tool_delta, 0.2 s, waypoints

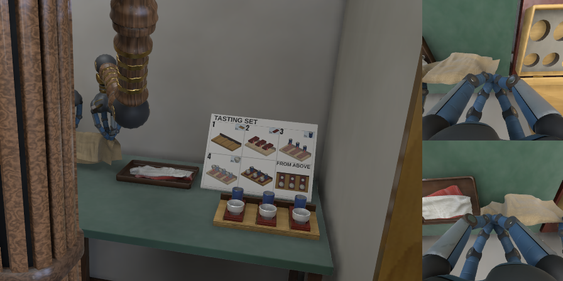R -378 457 1542, 2 99 11, -55 -9 83, 8, tips 0 -13 180, 8 -2 180, 0 14 178, -10 1 178. L -559 457 1582, 2 99 11, -83 8 -55, 2, tips 0 10 180, 11 2 180, -1 -11 180, -11 -2 181. Base. Camera 617, 2 28 96, 100 -6 0

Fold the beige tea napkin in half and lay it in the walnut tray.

R478492496497497499492t500517490i479502486m500481489r518499488 L508479496503497500498t500484491i478498487m501522487r524502485 B500500500
